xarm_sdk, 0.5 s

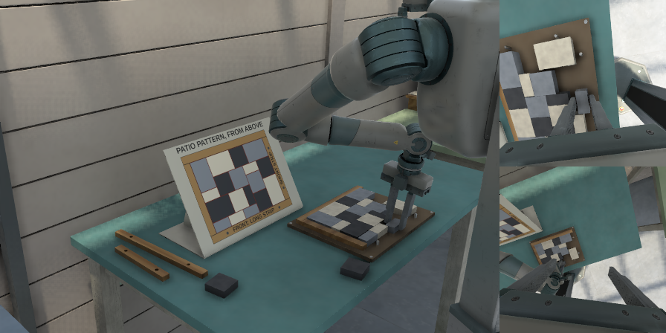R 498 -158 1358, 0 0 -100, 0 -100 0, 128. L 329 -16 916, 11 5 -99, -89 -45 -12, 33. Base. Camera -787 847 1628, 87 -32 -38, -35 -94 1
right.set_servo_cartesian([498.4, -157.8, 1358.5, 179.9, 0.1, 0.0])
right.set_gripper_position(850)
left.set_servo_cartesian([329.0, -15.9, 915.9, -173.2, -0.2, -63.3])
left.set_gripper_position(222)
base.move(0.0, 0.0, 0.0)

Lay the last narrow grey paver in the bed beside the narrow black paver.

right.set_servo_cartesian([498.2, -159.5, 1358.1, 179.9, 0.1, 0.0])
left.set_servo_cartesian([335.3, -14.2, 922.4, -159.3, -0.1, -63.3])
